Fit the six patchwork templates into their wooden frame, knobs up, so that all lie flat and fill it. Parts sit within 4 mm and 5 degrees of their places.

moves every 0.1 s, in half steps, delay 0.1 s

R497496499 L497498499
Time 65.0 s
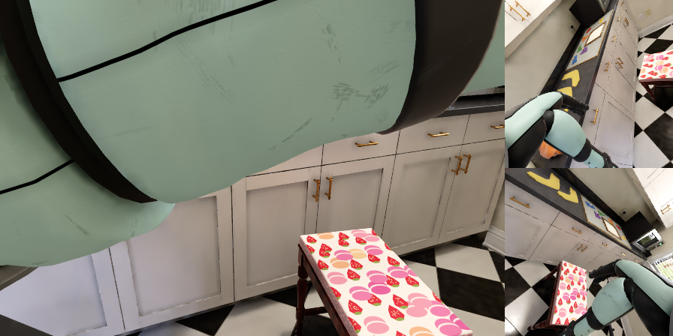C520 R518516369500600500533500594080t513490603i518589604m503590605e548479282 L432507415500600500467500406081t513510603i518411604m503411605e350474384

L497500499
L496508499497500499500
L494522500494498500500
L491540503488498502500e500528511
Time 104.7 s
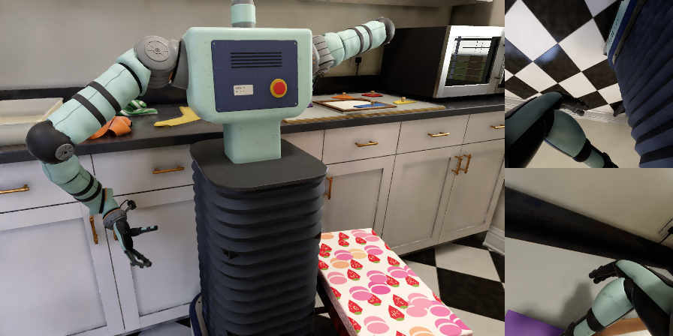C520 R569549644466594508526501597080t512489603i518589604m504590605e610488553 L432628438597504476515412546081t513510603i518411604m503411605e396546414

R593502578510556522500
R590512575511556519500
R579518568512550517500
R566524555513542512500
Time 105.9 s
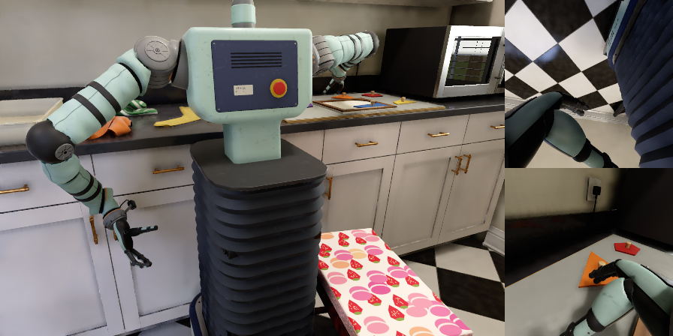C520 R598555670460581543577504564080t512489603i518589604m504590605e603498565 L432628438597504476515413546081t513510603i518411604m503411605e396546414

hold
Rt515504501i500505498m500502500
Rt539531498i502515492m500510498
Rt549557484i504525483m500524492
Rt532575467i504525481m500532484
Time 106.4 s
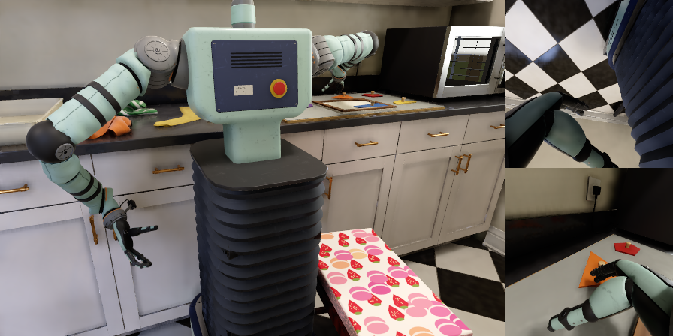C520 R598555670460581543577504564080t540505604i519598600m503597604e603498565 L432628438597504476515413546081t513510603i518411604m503411605e396546414

Rt499570462i503516486m500522488
Rt485546472m500512491
Rt484523485i500502497m500506494
Rt491507496i500503496m500505495
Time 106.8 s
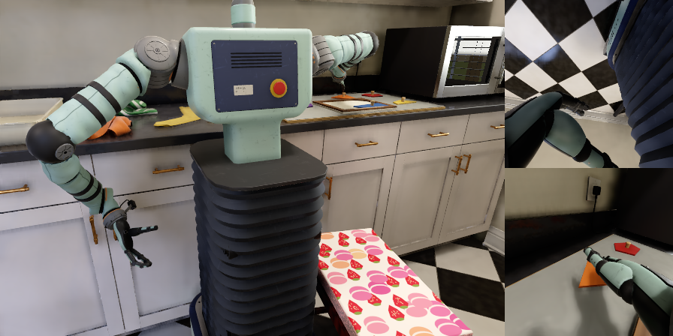C520 R598555670460581543577504564026t555582564i522618585m503624590e603498565 L432628438597504476515413546081t513510603i518411604m503411605e396546414

R499500498t494503500
R502510499
R503522501500502500500
R503524501500504500500
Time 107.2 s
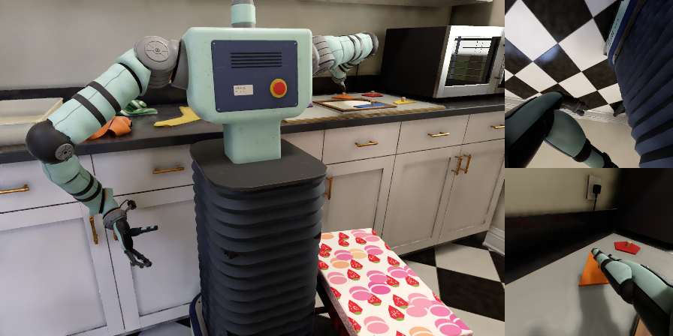C520 R598558670460581543577504564025t548587563i522620581m503629586e602499566 L432628438597504476515413546081t513510603i518411604m503411605e396546414

R500520500
R500514500
R501508497
hold
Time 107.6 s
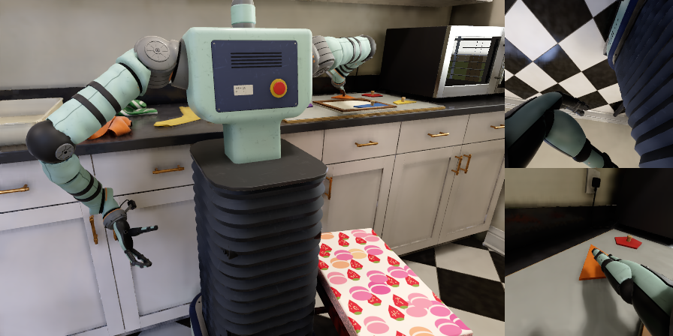C520 R598562671461581544578504562025t547587563i522620581m503629586e601502567 L432628438597504476515413546081t513510603i518411604m503411605e396546414

R499498498
hold
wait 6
R499498496
R499500496
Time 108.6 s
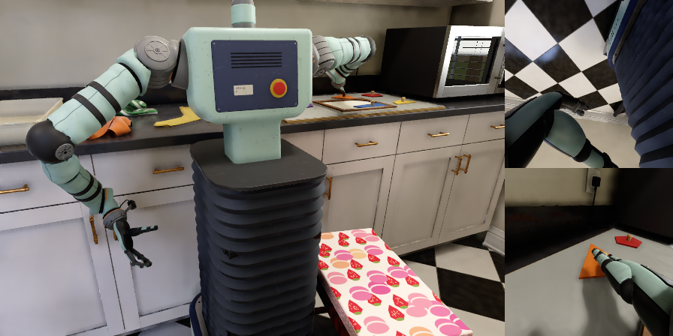C520 R598563671461581544578504562025t547587563i522620581m503629586e601502567 L432628438597504476515413546081t513510603i518411604m503411605e396546414

R499500498
hold
R492498496
R485498493
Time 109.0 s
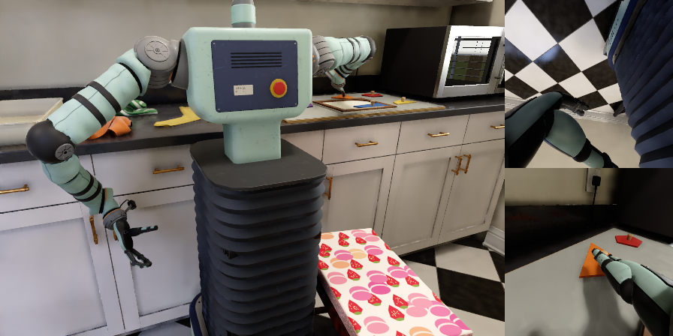C520 R598564671461581544578504562025t547587563i522620581m503629586e601502567 L432628438597504476515413546081t513510603i518411604m503411605e396546414

R479496488
R477496489
R485496493
hold
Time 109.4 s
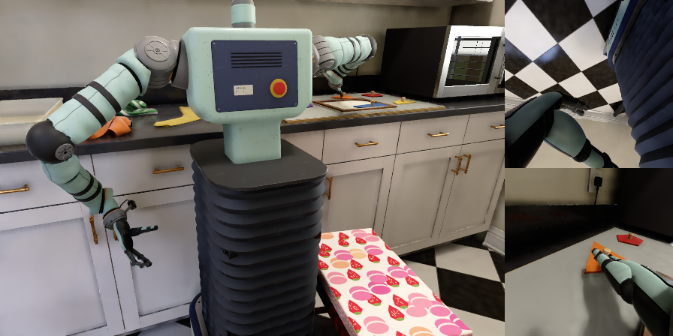C520 R594564669461581544578504562025t547587563i522620581m504629585e602501567 L432628438597504476515413546081t513510603i518411604m503411605e396546414

hold
hold
R501498497
R501500497
R499500498
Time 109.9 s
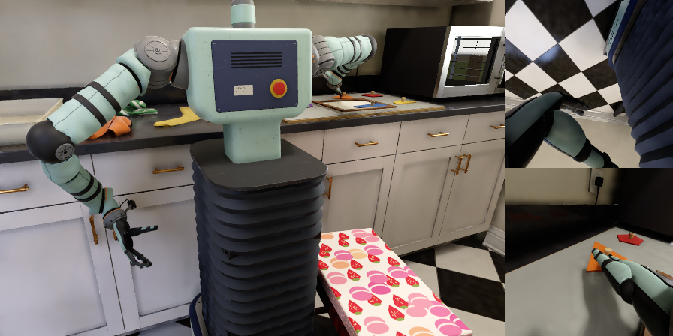C520 R594564669461581544578504562025t547587563i522620581m504629586e602501567 L432628438597504476515413546081t513510603i518411604m503411605e396546414

R499500498
hold
hold
R499502498
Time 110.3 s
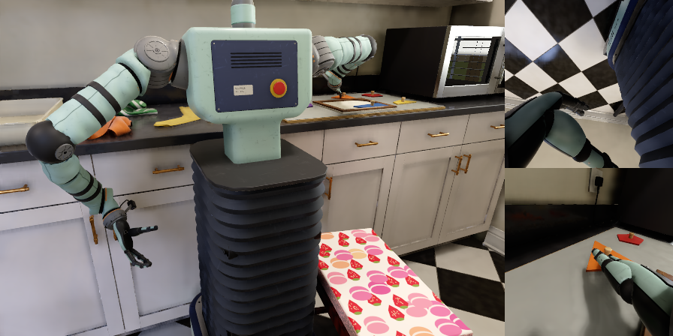C520 R594564669461581544578503562025t547587563i522620581m504629585e602501567 L432628438597504476515412546081t513510603i518411604m503411605e396546414

R499504496
R494502496
R489500493498498501500m497498502
R479498488497496503500m497497503
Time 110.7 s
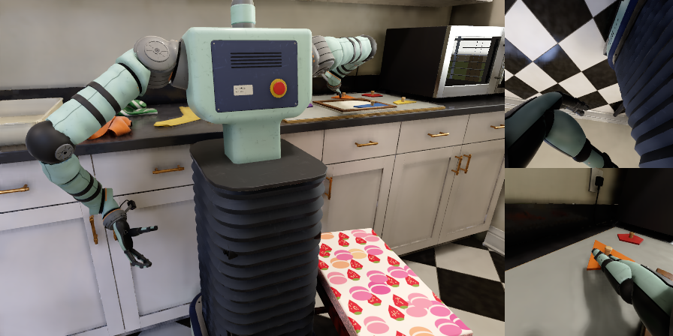C520 R593565669462581544578503563026t547587563i522620581m505631583e602502567 L432628438597504476515412546081t513510603i518411604m503411605e396546414

R469498483497492503500m497496504
R459496478496490501500m497497504
R454494476494490502500
R462494482495490504500m500499502
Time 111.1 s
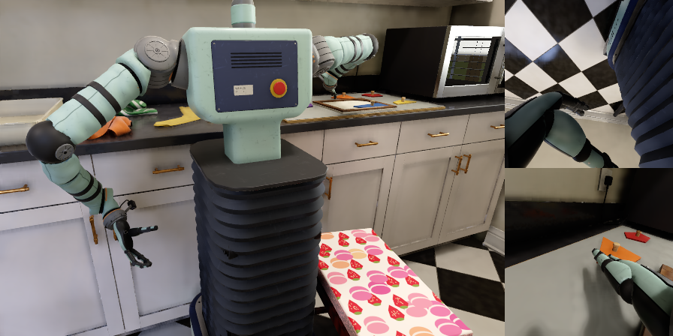C520 R585565665459582540574505567024t547587563i522620581m503629585e603500566 L432628438597504476515413546081t513510603i518411604m503411605e396546414

R474494486m501499501
R487496492498496501500
hold
hold
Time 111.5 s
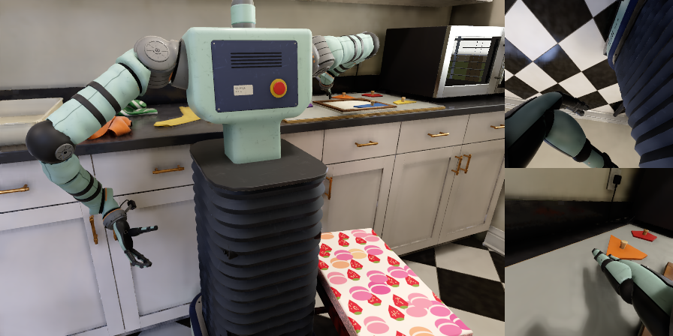C520 R580564663456582536571507570024t547587563i522620581m503629586e603499565 L432628438597504476515412546081t513510603i518411604m503411605e396546414

hold
hold
R501484497
R503472497
R519476500500498494500
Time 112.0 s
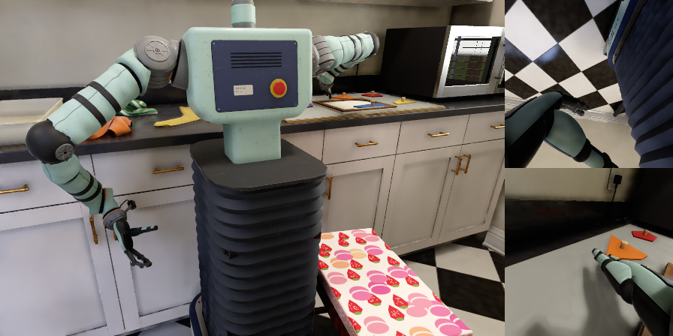C520 R580563663456582536571507570024t547587563i522620581m503628586e603499565 L432628438597504476515413546081t513510603i518411604m503411605e396546414

R540484505499494485500m500501500
R563498510498492475500
R581510514495490468500
R583514513495490468500
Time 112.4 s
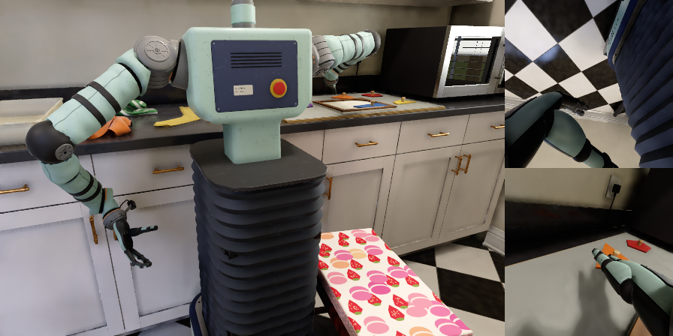C520 R589561664464587534569500573025t547587563i522620581m503629585e604498564 L432628438597504476515412546081t513510603i518411604m503411605e396546414

R574514510496492472500m500501499
R551514506497494480500
R528518503499496490500
R511520500501500496500m500501499
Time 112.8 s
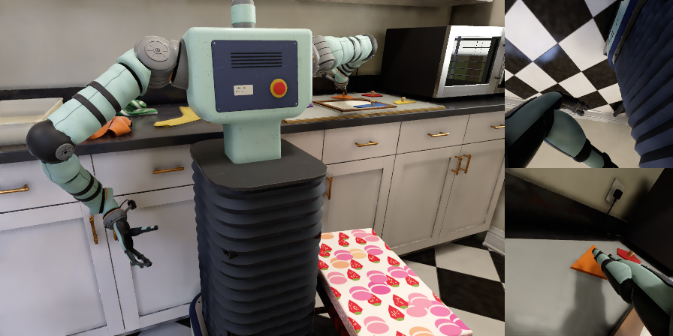C520 R605565667480594528563490577025t547587563i522620581m503630585e602501567 L432628438597504476515413546081t513510603i518411604m503411605e396546414

R502520499
R501516497
R499514496m500499502
R494510496
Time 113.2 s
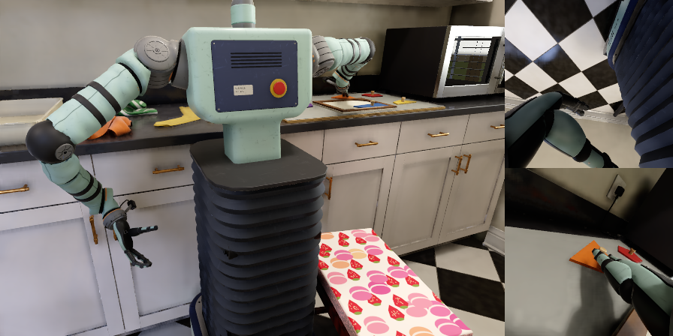C520 R607570667482594529562488577026t547587563i522620581m505632582e601504568 L432628438597504476515412546081t513510603i518411604m503411605e396546414

R492506494498498501500m497496504
R485504493m497495506
R479502488499498503500e501486497
R476502487499496503500m498491511e502490499
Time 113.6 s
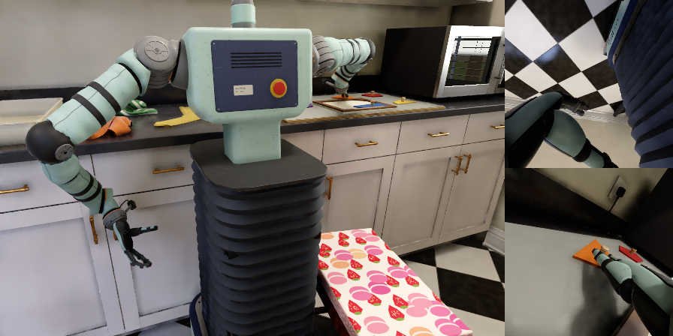C520 R605571666483594529562487578028t547587563i522621580m504635578e601504567 L432628438597504476515412546081t513510603i518411604m503411605e396546414

R478500486i500500501m498490512
R485502488m499489513
R492502494m499489513
Rm499488513
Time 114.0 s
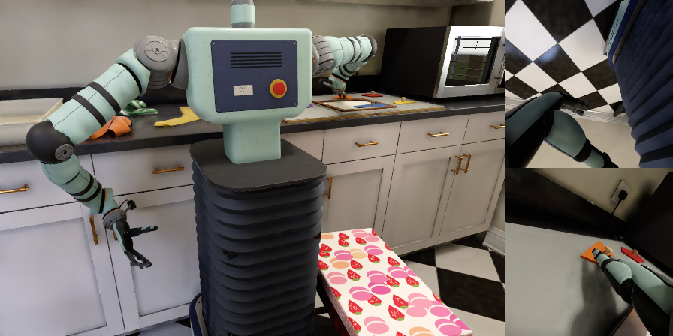C520 R601571664483594529560486579027t547587563i522621581m504633579e602502566 L432628437597504476515412546081t513510603i518411604m503411605e396546414

Rm498488513
Rm498487514
hold
R495498498m499487514
R495484498m499486514
